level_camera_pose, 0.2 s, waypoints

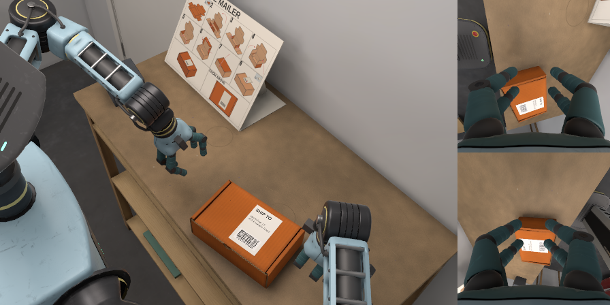R 175 835 419, -3 97 24, -64 17 -75, 34, tips 19 -25 131, 19 25 131, -19 25 131, -19 -26 131. L -102 844 679, 29 95 14, 69 -31 65, 49, tips 19 33 131, 19 -33 131, -19 -33 131, -19 33 131. Base. Camera 1018, 0 77 64, 100 0 0
R544709355497597524436517425034t500500500i500500500m500500500r500500500 L475711420529595514569469565049t500500500i500500500m500500500r500500500 B500500500

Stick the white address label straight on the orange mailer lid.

done
